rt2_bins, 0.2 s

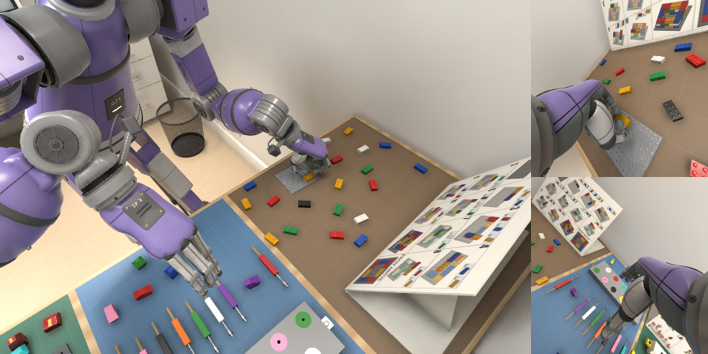R 419 -206 225, 0 0 -100, 100 0 0, 96, tips 15 -12 123, 21 106 124, 4 106 125, -13 107 122. L 441 211 18, 0 -1 -100, -81 -59 1, 5, tips 18 -32 106, 18 -60 108, 7 -44 74, -10 -40 66. Base. Camera 658 -331 655, -37 55 -75, 85 52 -4

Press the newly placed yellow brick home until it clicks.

0 128 128 128 128 128 128 0 128 128 128 128 128 128 128 128 128 128 128 128 127 128 129 128 128 201 249 128 127 128 128 128 128 127 128 128 128 127 128 128 128 128
